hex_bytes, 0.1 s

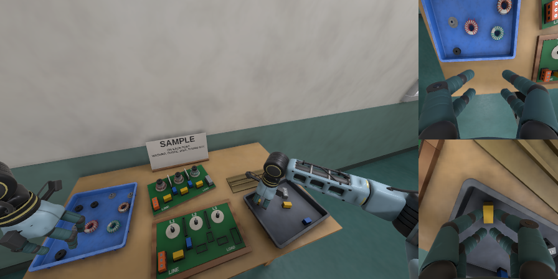R 221 557 326, 0 100 0, 60 0 80, 14, tips 19 -15 132, 19 16 131, -19 9 131, -19 -10 131. L -372 411 141, 0 100 0, 98 0 19, 44, tips 19 30 131, 19 -30 131, -19 -30 131, -19 31 131. Base. Camera 587, 0 58 81, 100 0 0

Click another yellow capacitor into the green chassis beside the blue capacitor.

800800800800800800E0A8008008008008008008008008008008008008008008008008008009A0800800800800800800800800800800800800800800800
